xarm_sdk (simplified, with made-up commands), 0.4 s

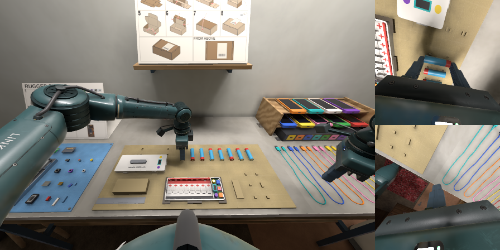R 317 -425 139, 0 0 -100, 72 -70 0, 0. L 496 22 47, 0 0 -100, 100 2 0, 64. Base. Head 0 38. Camera 116 0 494, 79 0 -61, 0 -100 0
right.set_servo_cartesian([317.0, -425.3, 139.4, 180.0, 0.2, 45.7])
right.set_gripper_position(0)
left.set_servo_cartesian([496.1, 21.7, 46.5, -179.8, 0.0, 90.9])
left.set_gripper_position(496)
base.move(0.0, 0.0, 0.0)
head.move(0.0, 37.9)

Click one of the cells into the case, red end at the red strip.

right.set_servo_cartesian([316.9, -425.2, 139.5, 180.0, 0.2, 45.7])
left.set_servo_cartesian([424.2, 41.6, 76.7, -179.8, 0.1, 90.8])
left.set_gripper_position(394)
head.move(0.1, 37.8)
